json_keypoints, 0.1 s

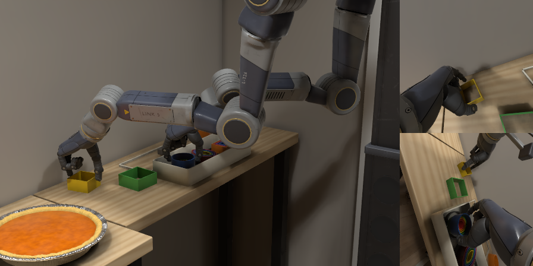R 418 68 52, 19 -30 -93, 84 54 0, 37, tips 15 11 124, 15 81 125, 7 45 63, -10 43 56, -22 42 51. L 571 267 37, 3 -17 -98, -98 -21 0, 44, tips 15 -6 124, 15 -87 125, 6 -43 74, -10 -40 66, -22 -39 59. Base. Camera -519 1290 611, 56 -77 -31, -81 -58 -1
{"right": {"points": [394.9, 104.1, 163.5, 393.9, 52.3, 51.6, 441.9, 83.0, 51.5], "thumb": [15.5, 10.9, 124.3], "index": [15.4, 80.8, 125.4], "middle": [6.5, 45.0, 62.5], "ring": [-10.0, 43.1, 56.0], "little": [-22.0, 41.9, 50.6]}, "left": {"points": [567.3, 287.1, 155.0, 540.0, 260.1, 36.9, 602.6, 273.3, 36.8], "thumb": [15.3, -6.4, 124.2], "index": [14.7, -87.4, 125.4], "middle": [6.4, -43.4, 74.4], "ring": [-10.2, -40.1, 66.0], "little": [-21.6, -39.3, 59.5]}, "base": [0.0, 0.0, 0.000]}

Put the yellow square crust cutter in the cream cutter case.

{"right": {"points": [394.7, 103.8, 152.0, 400.3, 56.3, 39.9, 435.2, 78.7, 39.9], "thumb": [15.8, 22.9, 123.3], "index": [16.2, 68.7, 124.3], "middle": [6.6, 44.6, 62.9], "ring": [-10.2, 42.5, 55.8], "little": [-21.4, 41.4, 50.9]}, "left": {"points": [567.2, 287.9, 148.1, 539.9, 260.8, 30.0, 602.8, 274.1, 29.9], "thumb": [15.2, -6.7, 124.2], "index": [14.7, -87.6, 125.4], "middle": [6.5, -43.5, 74.5], "ring": [-10.3, -40.1, 65.4], "little": [-21.4, -39.6, 59.3]}}
